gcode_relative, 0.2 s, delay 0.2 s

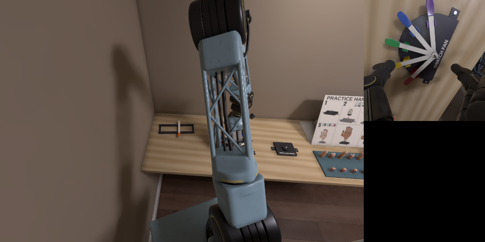R 486 -287 80, -9 -1 -100, -99 14 9, 123, tips 0 -76 177, 30 124 157, 0 70 178, -30 121 160. Camera 15 178 868, 64 -22 -74, -32 -95 0

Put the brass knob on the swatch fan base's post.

G91 G1 X2.8 Y-9.9 Z0.8 A1.5 B-0.4 C22.0 S95.9
M100 (thumb) 0.0 5.4 0.5
M100 (middle) 0.0 -7.6 0.0
